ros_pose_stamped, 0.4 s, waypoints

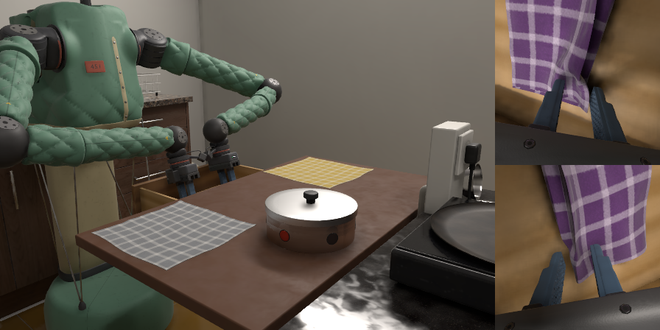R 564 4 685, 30 -1 -96, 96 0 30, 30. L 565 190 686, 29 0 -96, -96 0 -29, 30. Base. Camera 1535 -809 1146, -64 72 -26, 75 66 -2
right_pose: {position: {x: 0.5641, y: 0.0037, z: 0.6853}, orientation: {x: 0.700, y: 0.698, z: 0.104, w: 0.107}}
right_gripper: {position: 0.0304}
left_pose: {position: {x: 0.5648, y: 0.1899, z: 0.6862}, orientation: {x: -0.701, y: 0.698, z: -0.104, w: 0.106}}
left_gripper: {position: 0.0305}
base: {forward: 0.0000, left: 0.0000, turn_left: 0.000}

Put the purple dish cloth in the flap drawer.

right_pose: {position: {x: 0.5325, y: 0.0035, z: 0.6926}, orientation: {x: 0.708, y: 0.706, z: 0.003, w: 0.005}}
left_pose: {position: {x: 0.5320, y: 0.1899, z: 0.6927}, orientation: {x: -0.707, y: 0.707, z: -0.004, w: 0.007}}
base: {forward: -0.0002, left: 0.0000, turn_left: 0.000}
